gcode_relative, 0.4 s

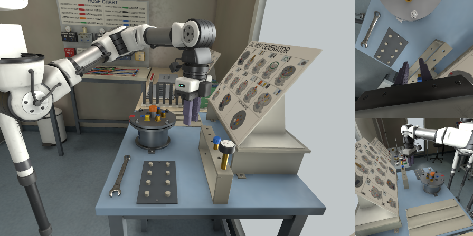R 673 -89 1008, 0 0 -100, 79 61 0, 27. Camera 485 -579 1237, 26 88 -40, 96 -27 5

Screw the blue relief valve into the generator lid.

G91 G1 X43.2 Y-55.4 Z1.8 A-0.1 B0.1 C32.4 S27.2
